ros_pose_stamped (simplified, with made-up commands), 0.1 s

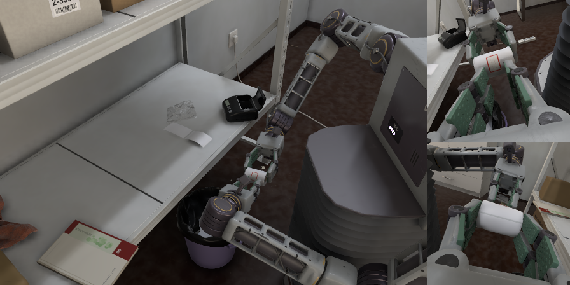R 404 -183 549, 44 89 -15, 89 -45 -6, 64. L 439 -117 550, -47 -78 -41, -87 49 6, 29. Camera 580 620 1357, -3 -76 -65, -100 5 0
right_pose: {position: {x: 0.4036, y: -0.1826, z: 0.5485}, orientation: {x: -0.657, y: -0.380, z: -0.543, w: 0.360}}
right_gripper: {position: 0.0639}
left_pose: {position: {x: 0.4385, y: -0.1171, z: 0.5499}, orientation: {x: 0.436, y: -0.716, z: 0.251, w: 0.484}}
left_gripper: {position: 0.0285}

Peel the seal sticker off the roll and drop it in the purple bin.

right_pose: {position: {x: 0.4036, y: -0.1825, z: 0.5487}, orientation: {x: -0.656, y: -0.380, z: -0.544, w: 0.360}}
right_gripper: {position: 0.0529}
left_pose: {position: {x: 0.4349, y: -0.1235, z: 0.5464}, orientation: {x: 0.435, y: -0.718, z: 0.252, w: 0.481}}
